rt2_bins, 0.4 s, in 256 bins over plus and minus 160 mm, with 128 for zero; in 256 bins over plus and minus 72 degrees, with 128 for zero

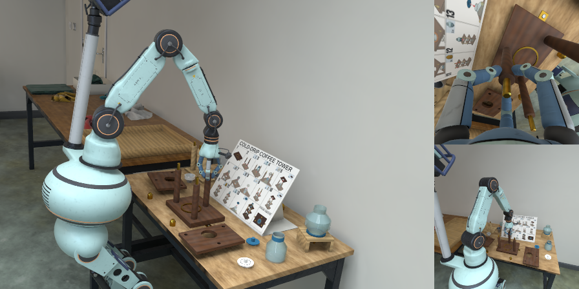R 362 -129 164, 0 -1 -100, -100 9 -1, 20, tips 0 -18 145, 16 9 146, -15 9 145. Base. Camera -547 -1575 839, 52 80 -30, 85 -52 9

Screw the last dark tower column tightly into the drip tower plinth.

0 128 128 129 128 128 123 246 128 122 134 135 132 138 121 132 138 128 128 128
